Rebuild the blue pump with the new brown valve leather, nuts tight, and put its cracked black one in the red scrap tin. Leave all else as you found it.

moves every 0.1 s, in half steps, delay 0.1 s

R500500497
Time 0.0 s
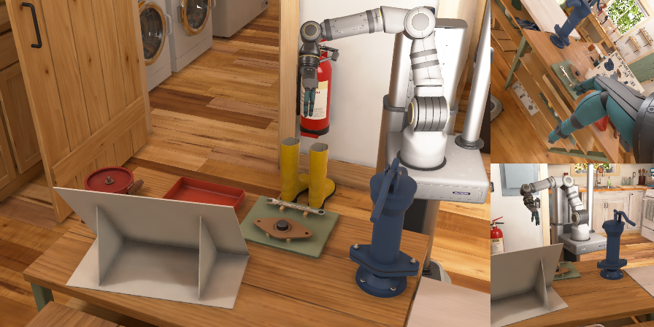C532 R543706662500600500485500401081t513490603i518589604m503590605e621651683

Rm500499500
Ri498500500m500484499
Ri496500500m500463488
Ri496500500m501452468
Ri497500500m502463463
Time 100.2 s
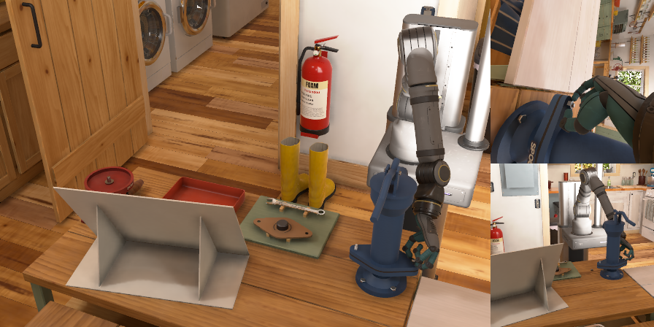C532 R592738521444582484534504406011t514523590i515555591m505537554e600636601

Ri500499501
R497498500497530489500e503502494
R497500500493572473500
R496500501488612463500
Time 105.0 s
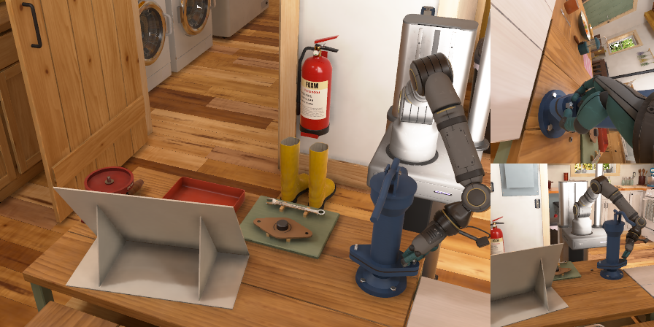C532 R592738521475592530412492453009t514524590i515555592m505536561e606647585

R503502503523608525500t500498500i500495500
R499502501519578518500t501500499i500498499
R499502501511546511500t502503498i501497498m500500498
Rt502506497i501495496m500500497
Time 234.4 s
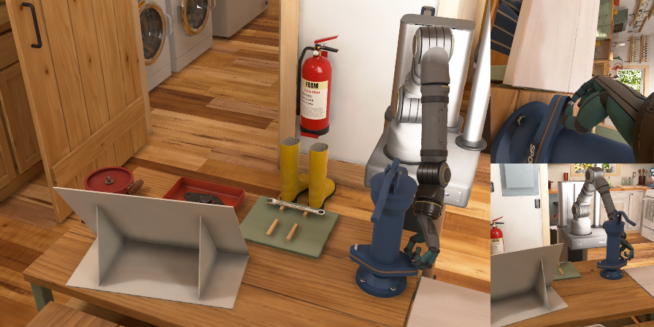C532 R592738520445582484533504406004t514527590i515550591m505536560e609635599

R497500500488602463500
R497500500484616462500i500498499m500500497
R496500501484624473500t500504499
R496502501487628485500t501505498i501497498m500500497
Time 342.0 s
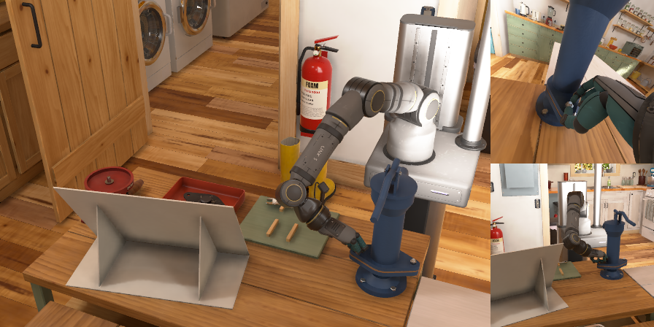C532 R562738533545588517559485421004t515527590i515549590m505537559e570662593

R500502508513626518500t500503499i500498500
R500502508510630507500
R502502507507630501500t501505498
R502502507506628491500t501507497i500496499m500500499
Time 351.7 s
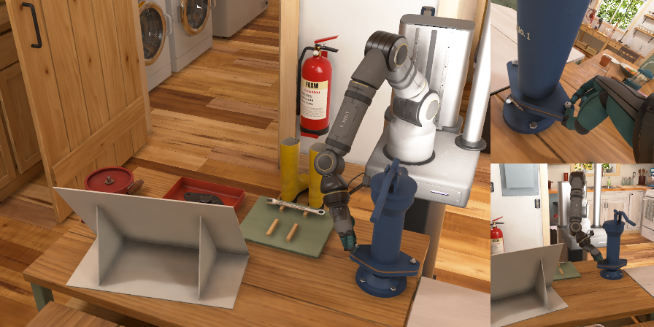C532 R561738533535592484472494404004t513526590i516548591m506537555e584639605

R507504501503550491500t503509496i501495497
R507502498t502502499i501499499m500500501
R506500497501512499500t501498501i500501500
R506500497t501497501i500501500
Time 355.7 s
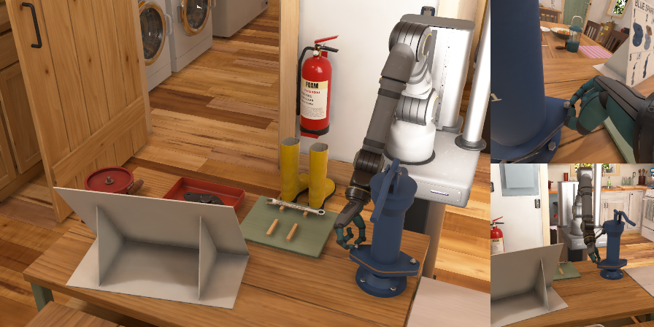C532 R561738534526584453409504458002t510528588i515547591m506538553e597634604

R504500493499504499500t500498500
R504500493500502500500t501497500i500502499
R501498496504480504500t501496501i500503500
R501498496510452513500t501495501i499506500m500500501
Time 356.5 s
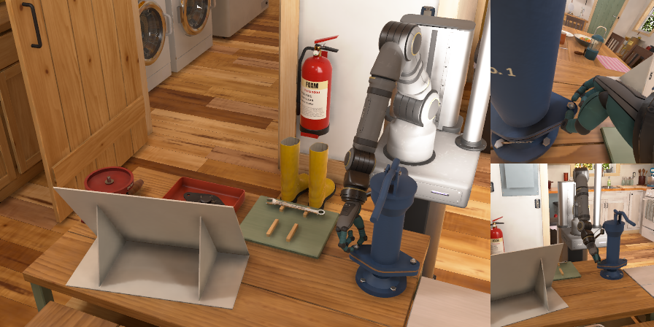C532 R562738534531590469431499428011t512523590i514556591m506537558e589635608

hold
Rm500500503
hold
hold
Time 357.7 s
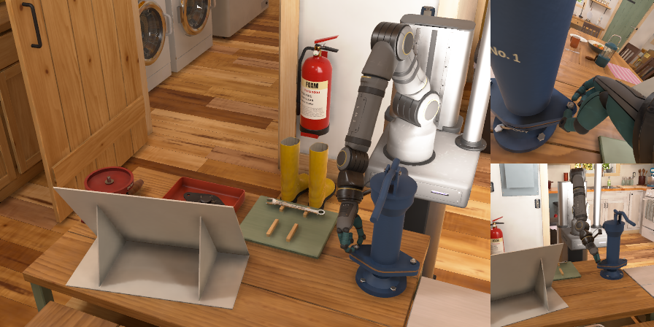C532 R562738534532591472437498422012t514523590i514556591m506537562e587636609

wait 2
R499500499500470506500e486506497
R499500499499440510500e479514490
R496500499499410513500
R497502500499388510500
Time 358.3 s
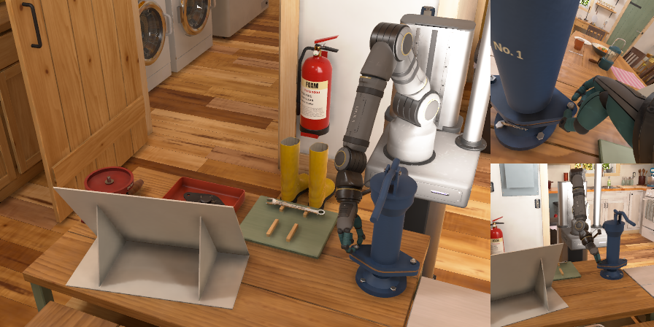C532 R562738533533592477451496413012t514523590i514556591m506537562e584637608

R499502501497372506500
R500504503494364497500
R499504504493362487500t500504500i500497500
R499506504493366476500t500505500i500496500
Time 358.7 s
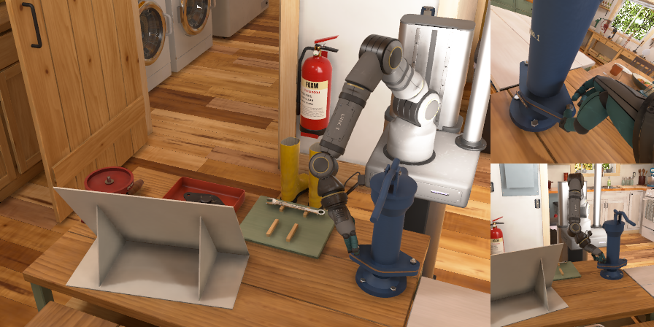C532 R562738533538592494505492400012t514523590i514556591m506537562e578644603

R500506503495374468500t500503500i500496500
R500506503498400470500t500498500i500496500
R501506501501430479500i501496500
R503504500501460487500t499498500i500499500
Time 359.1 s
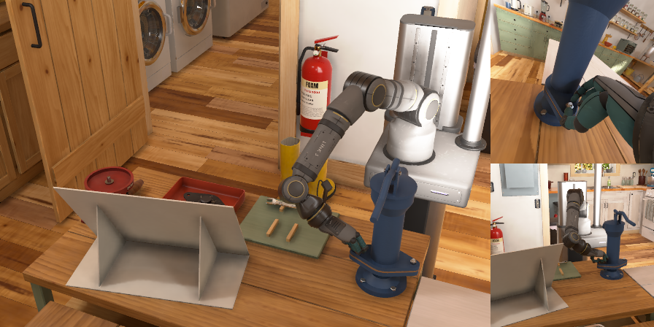C532 R562738534545586522567483428007t515525590i515552591m506537562e568669590

R501504499500482494500t499503500i500498499
R501502499500496497500i500498499m500500498
R503502497499506501500t499503500m500500497
R501502499499534510500i500497499
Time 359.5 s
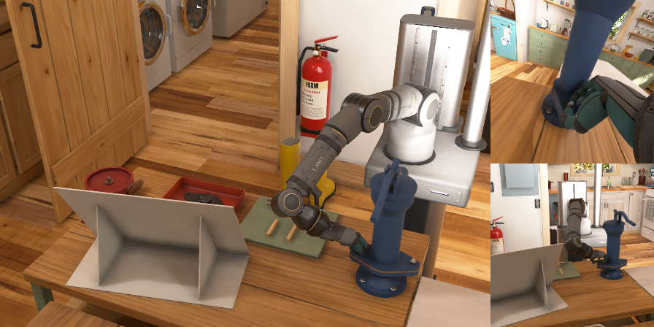C532 R562738534545585529575482436005t515526589i515551591m506537562e568674589

R500502500497566520500t499502500
R500502503500592528500i500497499e532356565
R500502506506606531500m500500499
R500502506510612527500t500504499
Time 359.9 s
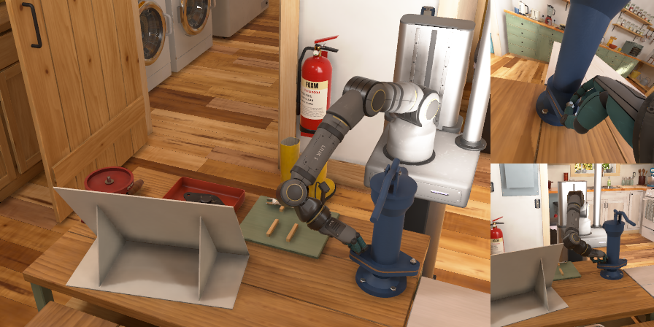C532 R562738534544589514553487416004t515527589i515549591m506537559e572656596

R502502507510616518500
R502502507509618508500i501497499m500500499
R503502506507618501500t502506498i501496499
R503502506506614494500m500500499
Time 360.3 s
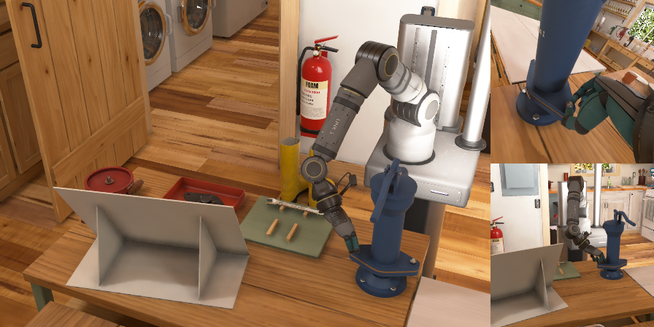C532 R562738534538593496505493400004t513526590i515549591m506537558e578644603

R503502503504610490500t503508497i500496498m500500498
R501504504504588490500t503509497i501495498
R501504504503558491500i501495498
R503504503503530494500t502504498i501497499
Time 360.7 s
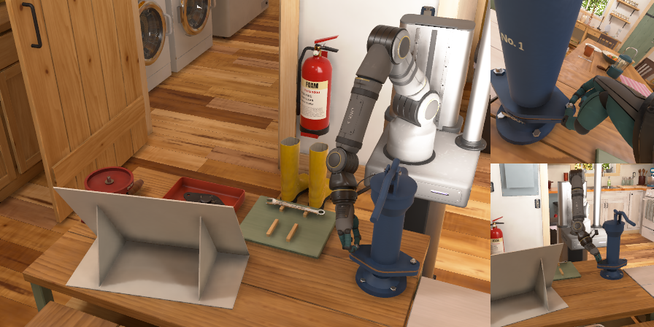C532 R562738533533591476450495413004t513526590i515548591m506537556e585637608

R501502501503514497500t500499500i500499500m500500501
R501502501501508499500t500498500i499500499
R501500501501506499500t500497500i499501499
Rt500497500i500502499
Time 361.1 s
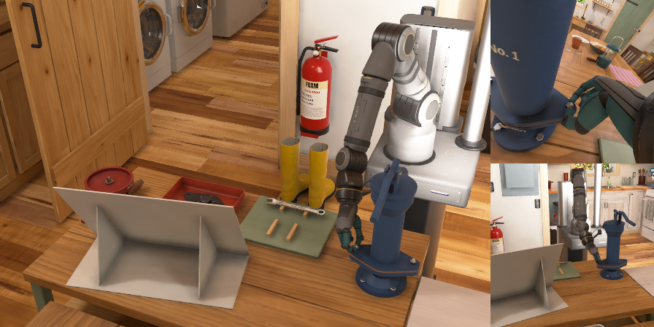C532 R562738534532591473439498421005t513526590i516549592m506537556e587636609

Rt500496500i500503500
Ri500503500
Rt500499500i500503500
Rt500501500i499503500m500500502
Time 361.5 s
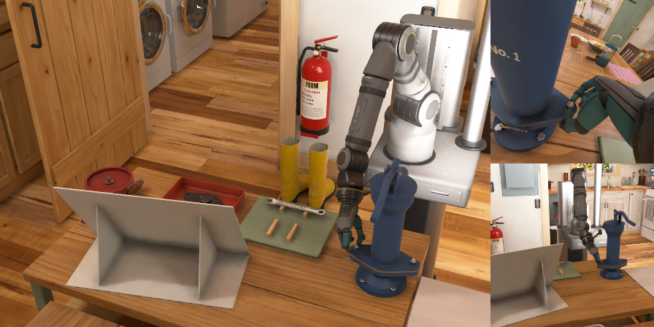C532 R562739534532591473438498422011t513522590i516553591m506537557e588635609

Rm500500503
Rt501501501m500500504
R499498499499478504500m500500503
R499498499500448508500i500501501m500500503e473514499
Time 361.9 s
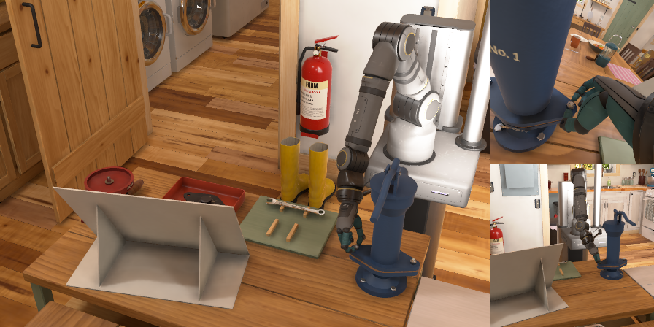C532 R562738534532591473438498422011t514523590i515555591m506537560e588635609

R499500499499416513500
R499502499499394510500
R500504500497380506500t500505500i500496500
R499504501496374499500i500495500
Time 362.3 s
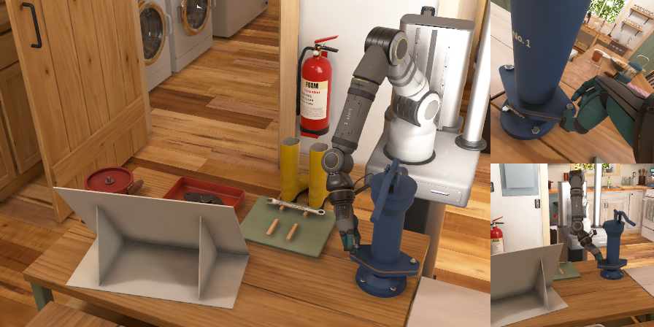C532 R562738533535593485474494404011t514523591i515556592m506537562e583638608

R500506503497382494500t500503500i500495500
R499506501497408492500t500499499i501495500
R499506501497438492500t500501498i500498499
Rt500504497i501496497m500500498
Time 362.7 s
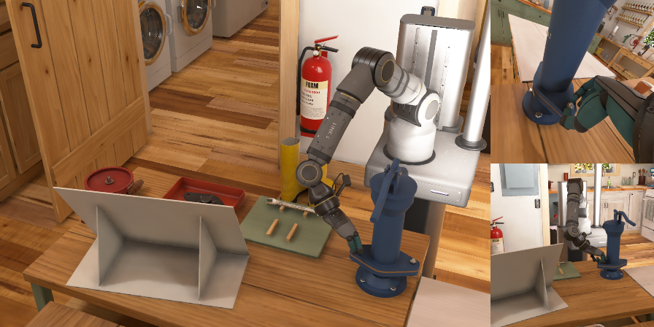C532 R562738534540591506535491407006t515525590i515550592m506537562e574651599

R500502500500488497500t500508496i501493495m500500497
R499502499500500500500t500509497
R500500500500518503500t500509497i502490495m500500497
R499500501503548508500m500500497
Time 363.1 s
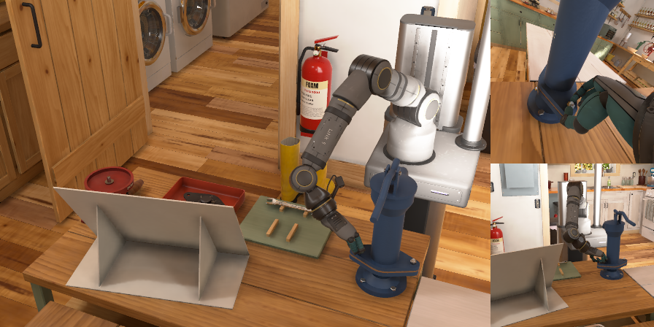C532 R562739534541591508538491408004t515527589i515550591m506537559e573652598

R500502503506580511500t501510496
R499502504507602510500t501510496m500500497
R500502506507612504500
R501502504504616499500
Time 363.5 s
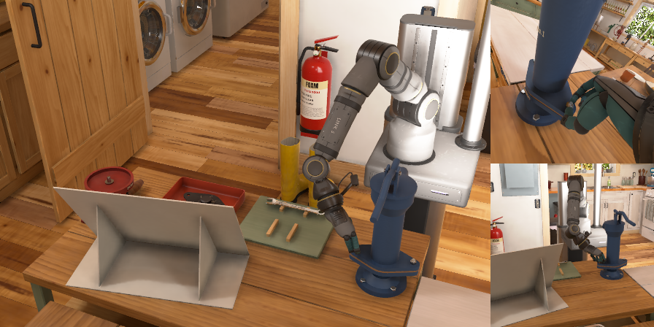C532 R562739534537593492495494400004t514526590i516549591m506537556e580642604

R503502506504616493500i501492496m500500498
R503504508503616483500
R504506507498614473500
R506506506493612468500t504512494m500501498
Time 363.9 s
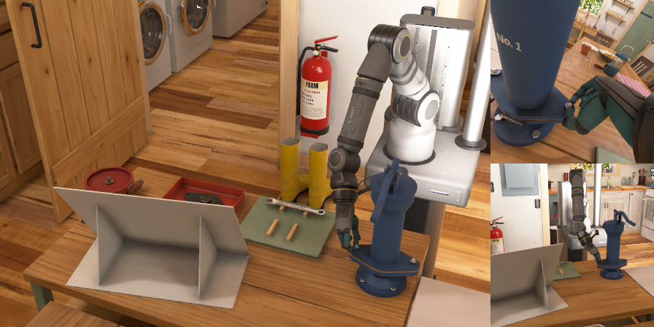C532 R561738534532591474445495416004t512526590i515548591m506537554e585637608

R507506504488604469500
R507504501490576479500
R506504497t506510496
R504502496499520496500
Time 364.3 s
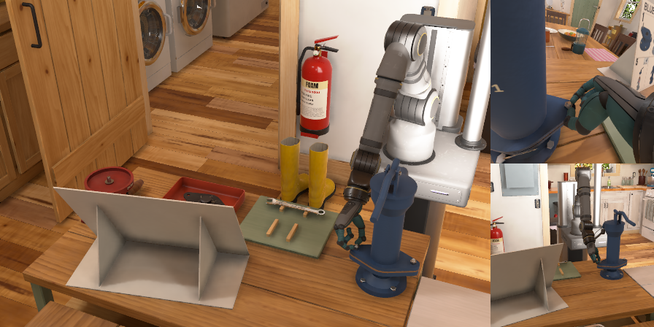C532 R562739534528585454412503453003t511528589i515549591m506538552e594634606

Rt504506498i501495497
R503500491500506500500t501501500i500499500
Rt500499500i500501500
R504498493499504499500t500498500i500502500
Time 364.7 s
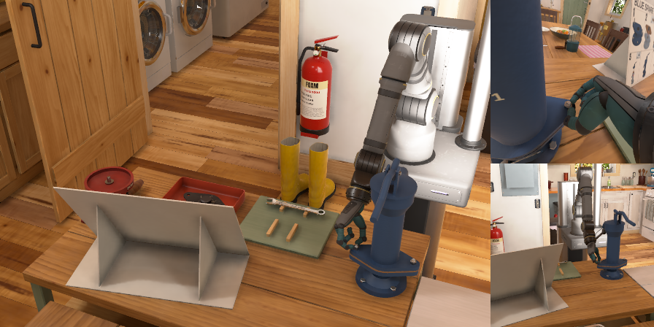C532 R562739534526584452409504459003t510528588i515549591m506538552e596634605

R503498494501496501500t501497501i500502500
R501498496504470507500t501496501i500503500
R499498499510444515500i499504500
R496498499513422521500i499504500
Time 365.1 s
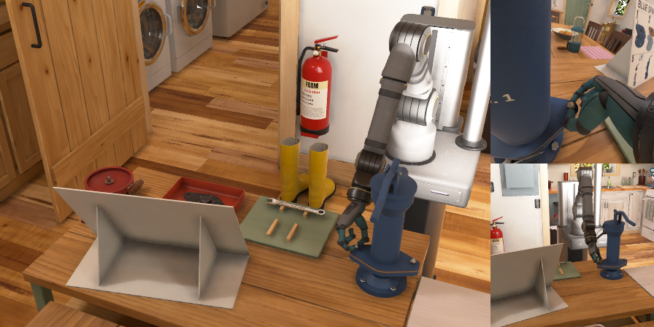C532 R562738533527585455412503453008t510525589i515552591m506538552e596634605

R496498499512420522500i499503500m500499502
R496498499509442517500t501499501m500499503
R497498500504466510500t502499501m500499506
Rt503499501
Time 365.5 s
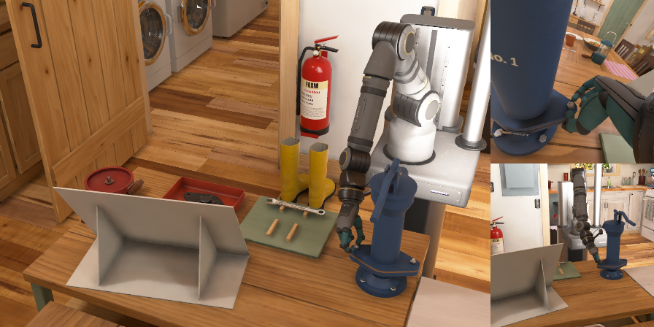C532 R562738534531590471434498425010t511524589i514556591m506537555e587635609

Rm499500505
Rt502500501m499500504
hold
Rm500500502
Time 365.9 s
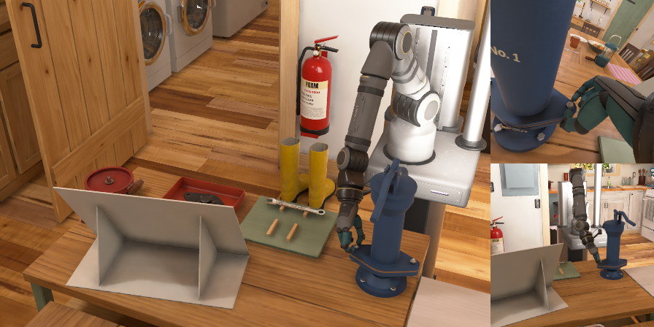C532 R562738534531591472437498422011t514523590i514556591m505537561e586635610

R500498500
R497490500500496500500e506498503
R492480503501490504500t500496500i500504500m500500501e504494513
R483464512503480508500t499490501i499509500e507488524
R473448527507474515500t498486502i498514502e517478537
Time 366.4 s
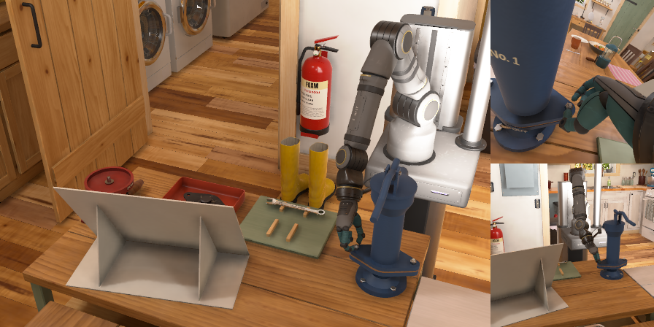C532 R562737534532591474440498420014t514521591i514558592m505536562e586635610

R469434548512472522500t499484507i499516507
R467424565516474530500i499512506
R468418578519478532500t500493504
R470416582519482532500
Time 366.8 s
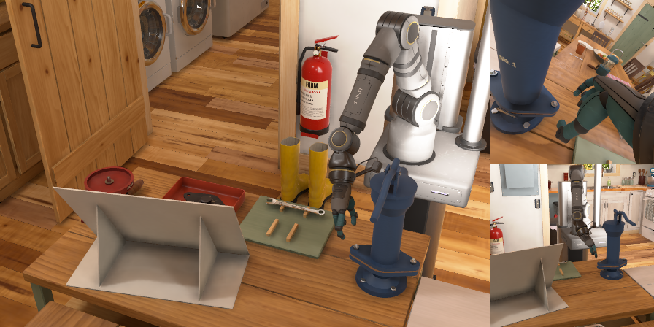C532 R557727541523596482452495413038t513505597i513575598m505536562e591631616

R473422577517486531500
R478436565514488525500
R485458544
R492478523506496508500
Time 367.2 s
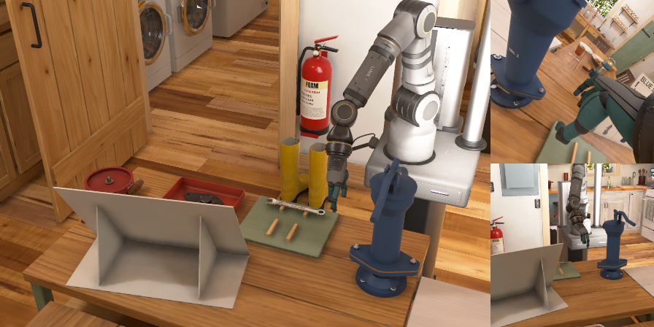C532 R552715553508599491460495409041t513503597i512576598m505536562e604626626

hold
hold
hold
hold
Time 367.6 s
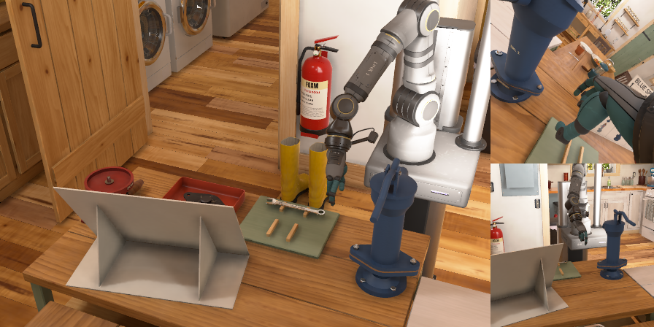C532 R551714555507600493460496408041t513503597i512576598m505536562e605626626

hold
hold
hold
hold
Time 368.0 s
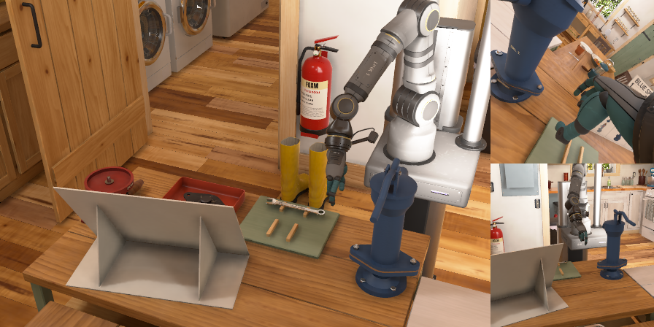C532 R551714554507600493460496408041t513503597i512576598m505536562e605626626

hold
hold
hold
hold
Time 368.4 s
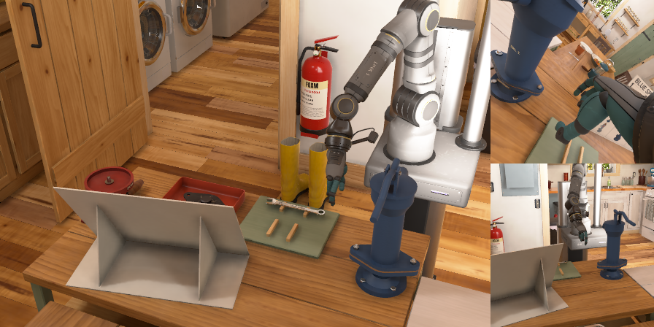C532 R551714554507600493460496408041t513503597i512576598m505536562e605626626

done
